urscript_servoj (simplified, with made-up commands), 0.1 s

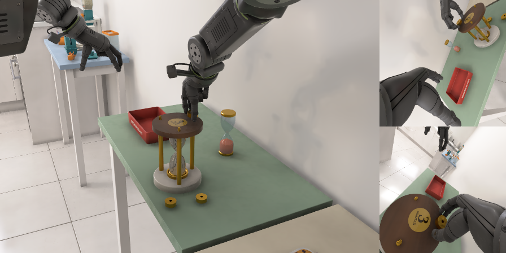R joints 89 41 -125 105 64 -21 21, 477 -98 174, -1 -1 -100, 53 85 -2, 35, tips 12 15 105, 20 63 105, 5 62 105, -8 34 53, -18 34 47. L joints 63 69 -92 133 27 -54 37, 432 212 228, 20 24 -95, -77 64 0, 81, tips 13 11 103, 20 -89 104, 5 -89 105, -8 -34 56, -18 -32 50. Torso joints 931. Base. Camera -127 -685 533, 65 63 -42, 70 -71 1
right: servoj([1.5544, 0.7215, -2.1772, 1.8298, 1.1174, -0.3668, 0.3743])
right: rq_move(144)
right: set_thumb([0.012, 0.015, 0.105])
right: set_index([0.020, 0.063, 0.105])
right: set_middle([0.005, 0.062, 0.105])
right: set_ring([-0.008, 0.034, 0.053])
right: set_little([-0.018, 0.034, 0.047])
left: servoj([1.0975, 1.2091, -1.5972, 2.3166, 0.4676, -0.9465, 0.6409])
left: rq_move(0)
left: set_thumb([0.013, 0.011, 0.103])
left: set_index([0.020, -0.089, 0.104])
left: set_middle([0.005, -0.089, 0.105])
left: set_ring([-0.008, -0.034, 0.056])
left: set_little([-0.018, -0.032, 0.050])
set_torso([0.931])
set_base([0.000, 0.000, 0.0000])

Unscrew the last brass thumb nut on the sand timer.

right: servoj([1.2884, 0.7877, -1.8605, 1.9589, 0.5670, -0.8034, 1.0925])
right: rq_move(143)
right: set_thumb([0.013, 0.015, 0.105])
right: set_middle([0.005, 0.063, 0.106])
right: set_ring([-0.008, 0.034, 0.056])
right: set_little([-0.017, 0.032, 0.050])
left: servoj([1.0974, 1.2103, -1.5978, 2.3165, 0.4672, -0.9452, 0.6409])
left: set_thumb([0.013, 0.010, 0.103])
left: set_index([0.019, -0.089, 0.104])
left: set_ring([-0.008, -0.034, 0.055])
left: set_little([-0.017, -0.032, 0.050])
set_base([0.000, 0.000, -0.0001])
